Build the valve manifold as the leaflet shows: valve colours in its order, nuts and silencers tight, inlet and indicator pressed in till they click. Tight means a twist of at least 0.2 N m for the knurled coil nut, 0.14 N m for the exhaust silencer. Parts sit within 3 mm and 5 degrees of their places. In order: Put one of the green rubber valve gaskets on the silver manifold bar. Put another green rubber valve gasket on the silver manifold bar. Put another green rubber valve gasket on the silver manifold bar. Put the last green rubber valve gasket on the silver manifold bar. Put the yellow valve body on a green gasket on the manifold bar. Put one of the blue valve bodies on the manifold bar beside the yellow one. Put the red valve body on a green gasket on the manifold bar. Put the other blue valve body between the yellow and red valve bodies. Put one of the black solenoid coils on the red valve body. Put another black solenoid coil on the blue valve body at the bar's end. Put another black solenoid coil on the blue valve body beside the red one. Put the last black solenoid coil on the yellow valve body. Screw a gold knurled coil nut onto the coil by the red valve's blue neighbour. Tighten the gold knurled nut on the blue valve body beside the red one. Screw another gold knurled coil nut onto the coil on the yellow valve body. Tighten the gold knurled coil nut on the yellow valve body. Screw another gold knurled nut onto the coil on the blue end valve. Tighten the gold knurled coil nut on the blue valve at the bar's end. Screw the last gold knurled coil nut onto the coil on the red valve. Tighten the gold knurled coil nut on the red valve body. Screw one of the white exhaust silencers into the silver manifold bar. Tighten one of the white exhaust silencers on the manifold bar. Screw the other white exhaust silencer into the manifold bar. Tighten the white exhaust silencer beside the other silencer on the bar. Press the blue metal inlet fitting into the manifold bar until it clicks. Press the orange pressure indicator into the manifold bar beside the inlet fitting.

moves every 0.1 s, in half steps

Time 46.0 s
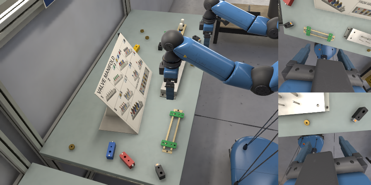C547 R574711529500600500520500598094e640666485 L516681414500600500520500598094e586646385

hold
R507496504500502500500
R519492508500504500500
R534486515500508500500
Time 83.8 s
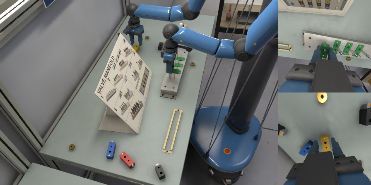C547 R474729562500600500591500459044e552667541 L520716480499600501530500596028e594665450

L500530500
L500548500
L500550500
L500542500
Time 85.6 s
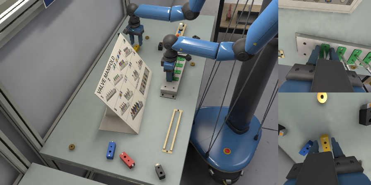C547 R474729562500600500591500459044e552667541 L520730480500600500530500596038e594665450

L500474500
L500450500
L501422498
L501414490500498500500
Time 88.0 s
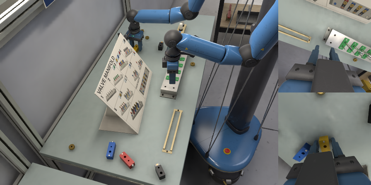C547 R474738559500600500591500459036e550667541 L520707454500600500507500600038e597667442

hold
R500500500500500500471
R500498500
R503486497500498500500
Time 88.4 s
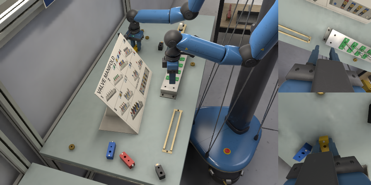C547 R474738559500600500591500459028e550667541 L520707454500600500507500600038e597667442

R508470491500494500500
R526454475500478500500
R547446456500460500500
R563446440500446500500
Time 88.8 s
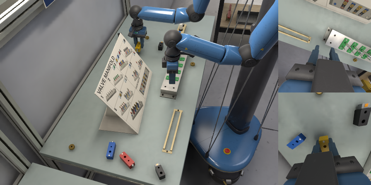C547 R480727552499600500598501480028e558669539 L520707454500600500507500600038e597667442

R572450432500438500500
R577454429498434499500
R579458427498432499500
R576462428500432497500
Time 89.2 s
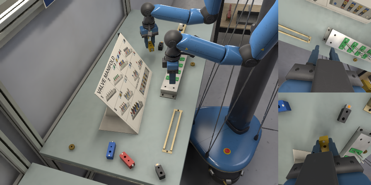C547 R497717537499600500596501529028e575671535 L520707454500600500507500600038e597667442

R577464426500432497500
R578464425498430499500
R580466426498430499500
R580472426498432499500
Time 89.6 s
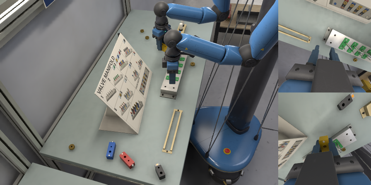C547 R514710521499600501568500573028e589671537 L520707454500600500507500600038e597667442

R576476428498434499500
R564488439498442499500
R554500451498452499500
R534510468498470499500
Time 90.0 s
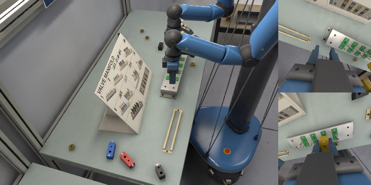C547 R527708509499600500534500594028e596669544 L520707454500600500507500600038e597667442

R517514483498486499500
R506510492500494497500
R503504497
hold
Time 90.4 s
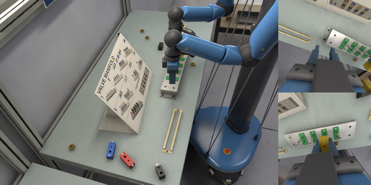C547 R528710507500600500530500595028e596669546 L520707454500600500507500600038e597667442

hold
R502508501
R499516502
R499518502
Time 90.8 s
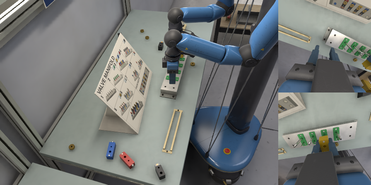C547 R528712507501600500530500595028e597669546 L520707454500600500507500600038e597667442

R500516500500500503500
R500514500
R500510500
R500516500
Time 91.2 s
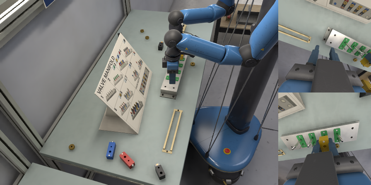C547 R528716507499600500530500595028e597668546 L520707454500600500507500600038e597667442

R500526500
R500534500
R500538500
R500536500
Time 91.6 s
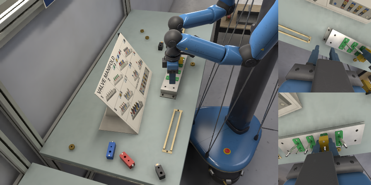C547 R528724507500600500530500595028e598668547 L520707454500600500507500600038e597667442

R500532500
R500524500
R500514500
R500506500
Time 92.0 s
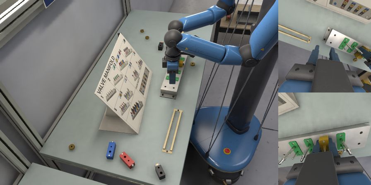C547 R528728507500600500530500595028e598668547 L520707454500600500507500600038e597667442

hold
hold
R500500500500500500510
hold
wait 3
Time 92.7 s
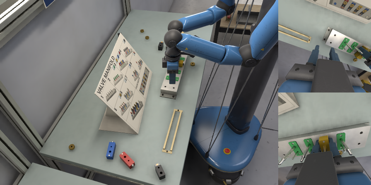C547 R528728507500600500530500595038e598668547 L520707454500600500507500600038e597667442

hold
R502490501
R502470501
R497442503500504500500
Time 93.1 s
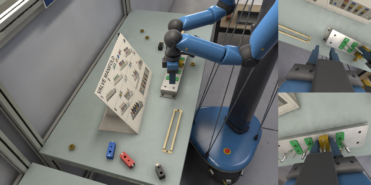C547 R528725507500600500530500595038e598668547 L520707454500600500507500600038e597667442

R491416505500510500500
R480414515500522500507
R463438529500538500500
R443472544501558498500
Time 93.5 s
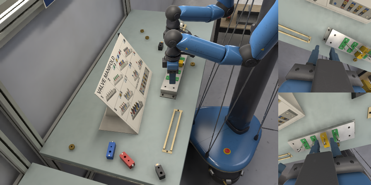C547 R524709511499600500546501589038e595669543 L520707454500600500507500600038e597667442

R424502557501576498500
R414520566500588500500
R410526571500594500500
R410528571500594500500
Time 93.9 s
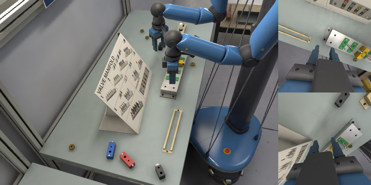C547 R506712525500600499590500544045e583671536 L520707454500600500507500600038e597667442

R410528571502594501500
R409528572503594500500
R409528572502594501500
R410528571502596501500
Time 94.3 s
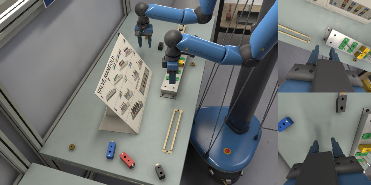C547 R486718540500600499597499474045e565671536 L520707454500600500507500600038e597667442

R408528569502596501500
R410528568502592501500
R412528568502590501500
R423524561502582501500
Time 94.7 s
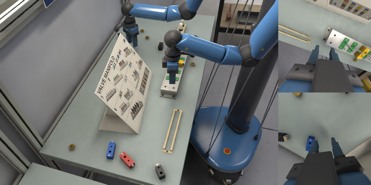C547 R466724555501600499556499417045e545665541 L520707454500600500507500600038e597667442

R438522550502566501500
R455520535502548501500
R472516521502530501500
R487510510502516501500
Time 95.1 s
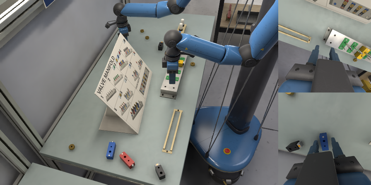C547 R456729564500600499521499402045e533659545 L520707454500600500507500600038e597667442

R495504503
hold
hold
R501500498
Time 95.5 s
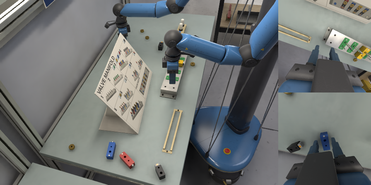C547 R455729564500600500519500402045e532659546 L520707454500600500507500600038e597667442

R501506498
R500516500
R498524499
R500532500
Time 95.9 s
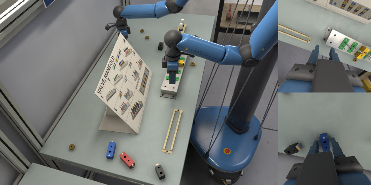C547 R455734564500600500519500402045e531658546 L520707454500600500507500600038e597667442

R500530500
R500522500
R500510500500500500460
R501504498500500500460
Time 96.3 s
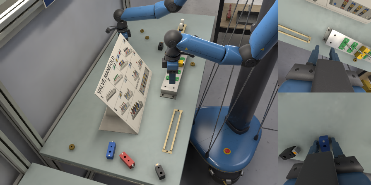C547 R455738564500600500519500402045e530657546 L520707454500600500507500600038e597667442

R500500500500500500460
hold
R500498500500500500471
hold
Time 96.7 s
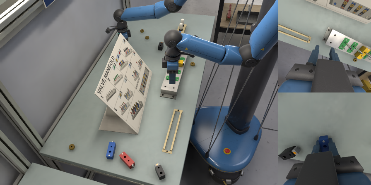C547 R455738564500600500519500402028e530657546 L520707454500600500507500600038e597667442

R503488500500498500500
R504472498500496500500
R518454491500484500500
R540438476500460500500
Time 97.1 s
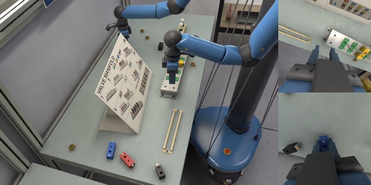C547 R458731562500600500528500404028e533659545 L520707454500600500507500600038e597667442

R565434463500438500500
R582440454500422500500
R592452449498412499500
R596460447498408499500
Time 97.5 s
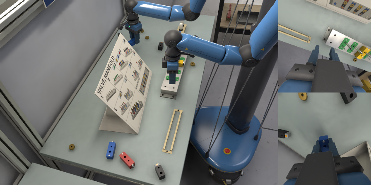C547 R476718552499600500578501437028e552668539 L520707454500600500507500600038e597667442

R597466446500406497500
R599470444500404497500
R600474443498402499500
R600476443498402499500
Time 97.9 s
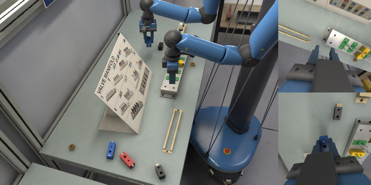C547 R494712542499600500600501495028e572671535 L520707454500600500507500600038e597667442

R601476444500402500500
R601478444500402500500
R599482444500404497500
R595488449500406497500
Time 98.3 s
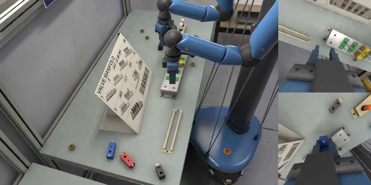C547 R519707528499600501571500570028e593670536 L520707454500600500507500600038e597667442

R585496454498416499500
R569504461498432499500
R549510473498452499500
R528516485498472499500
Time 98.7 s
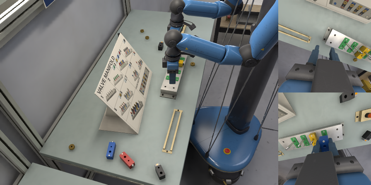C547 R532708521500600500534500594028e606666543 L520707454500600500507500600038e597667442

R514514493498488499500
R503508497500496500500
hold
hold
hold
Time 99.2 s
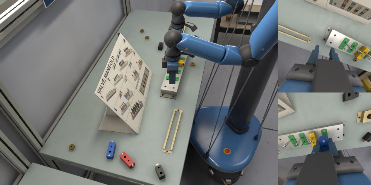C547 R533710521500600500530500595028e608665545 L520707454500600500507500600038e597667442

R503506500
R501514498
R500518500
R500516500
